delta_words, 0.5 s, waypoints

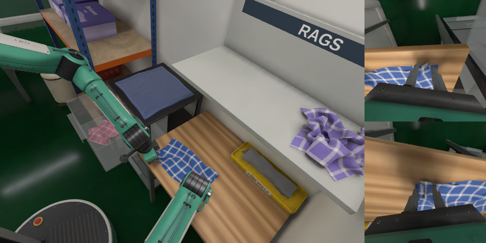R 127 751 279, 17 95 28, -86 0 50, 32. L -48 752 425, 31 94 14, -42 0 91, 32. Base. Camera 1575, 7 76 65, 100 -9 0

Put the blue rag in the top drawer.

R up 50 near 20 tipaway 0 L right 30 up 40 near 10 tipnear 2 ccw 5 tipleft 3 open 7 B500500500
